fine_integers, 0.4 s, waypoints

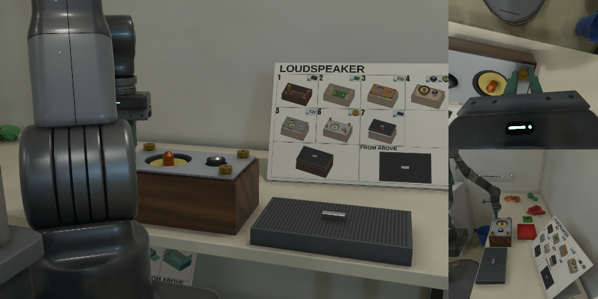R 415 159 124, 0 0 -100, -28 96 0, 23. Base. Camera -392 -328 381, 91 32 -26, 32 -95 -1
41474,15853,12420,4482,-31086,20,2286,0,0,0

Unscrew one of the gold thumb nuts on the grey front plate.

41451,15843,12361,5093,-30985,27,3853,6,7,3
